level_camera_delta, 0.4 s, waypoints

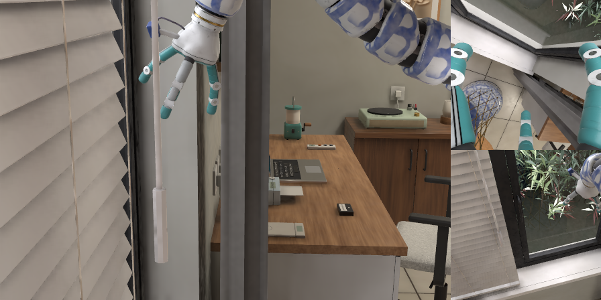R -95 191 1143, -41 90 16, 11 -12 99, 142, tips 0 -82 147, 71 41 147, -71 41 147. Camera 1503, 0 25 97, 100 0 0

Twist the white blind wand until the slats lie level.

R498500488499494503482t500512500i490494500m510494500
